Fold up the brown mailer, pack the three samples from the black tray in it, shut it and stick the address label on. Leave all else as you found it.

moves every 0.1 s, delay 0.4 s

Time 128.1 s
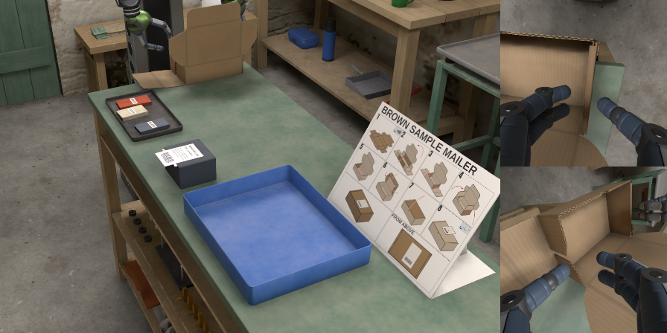C533 R421720802572569509567428517031t500475646i512523647m488524647e366685880 L481725826490598485589515543028t500524646i512478646m488478647e463681912

R457567503506519494500m500501500 L494550493t500495500i500505500m500505500
R463570502504518494500 L499543499t500495500i500505500m500505500
R476569500497516490500 L500533501t500495500i500505500m500505500
R492564496490513487500 L500525502t500495500i500505500m500505500
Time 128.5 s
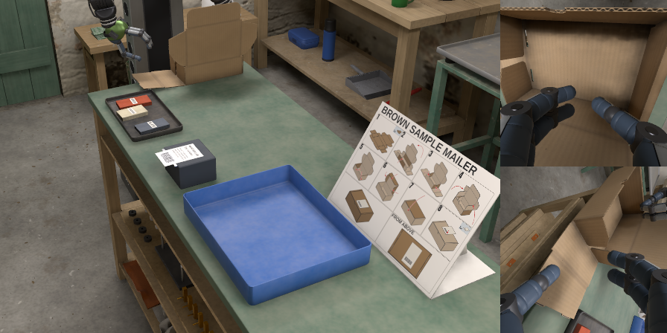C533 R399732805578563495562422490054t500464646i512535647m488535647e361686892 L468730812477595478586531540016t500517646i512484646m488484647e462678904

R509547483486509489500 L500521502t500495500i500505500m500505500
R519527472486505494500 L500518502t500496500i500505500m500505500
R520503472490502500500m500485501 L500517502t500501500i500502499m500502499
R516483480m500476501 Lt500494497i500509496m500509496
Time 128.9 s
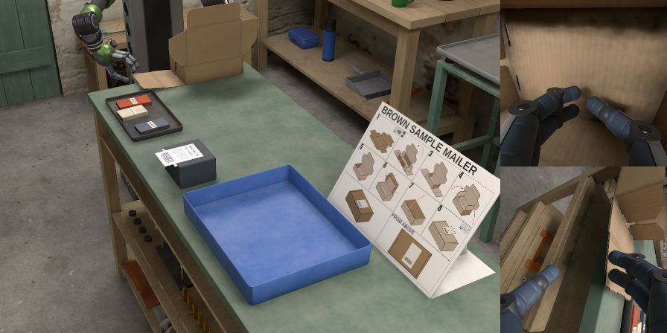C533 R387754804581556482551418474055t500464646i512536647m488536647e361686893 L466745810474594476586534539005t500511646i512489647m488489647e462677903

R512466492502499506500m500472501 Lt500485492i500515493m500516492
R510454499506497507500m500475499 Lt500479487i500520490m500521489
R514444502507490509500m500483499 L501509503i500519492
R520438504506483510500m500499500 Lt500483489
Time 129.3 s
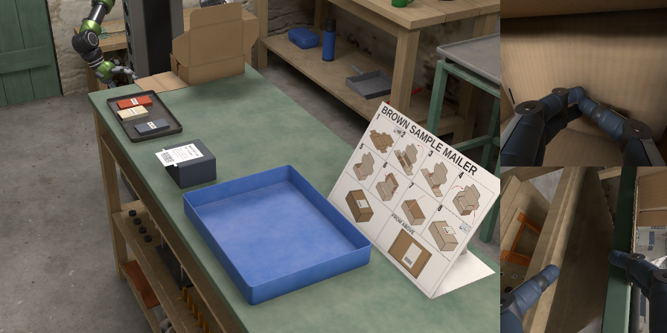C533 R389764798585541467539409485064t500464646i512536647m488555645e361686889 L466749810474593475586534539000t500503643i512493646m488493647e462677901

R530439506500477511500m500508501 Lm500517491
R541444508494474512500m500511501
R551453511490473511500
R558464514488473509500
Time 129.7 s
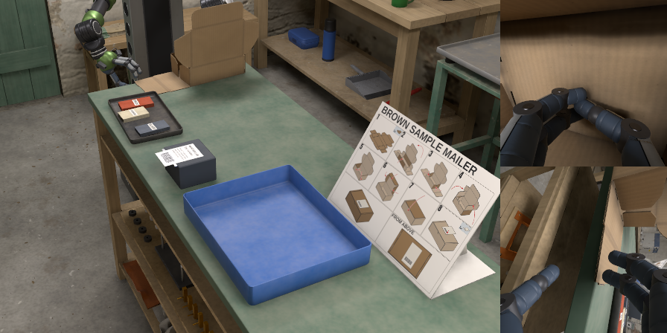C533 R392752796583548472545412483050t500464646i512536647m488526646e361686892 L466749810473593475585535539000t500498641i512495644m488498645e462677901

R561479516488474507500 Lt500486491i500517493m500515492
R560492514487476505500 Lt500492495i500512496m500509495
R552504510488477504500 Lt500498499i500507499m500504498
R541511506489479503500 Lt500504501i500502501m500499500
